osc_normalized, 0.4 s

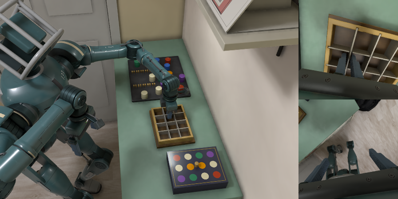R 319 -150 1094, 0 0 -100, 0 -100 0, 110. L 525 247 856, 0 1 -100, 45 -89 -1, 13. Base. Camera 712 -618 1865, -22 66 -71, 95 30 -1

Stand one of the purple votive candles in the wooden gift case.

[0.000, 0.000, 0.000, 0.000, 0.000, 0.000, -1.00, -0.017, 0.042, 0.194, 0.000, 0.000, 0.000, 0.76, 0.000, 0.000, 0.000]
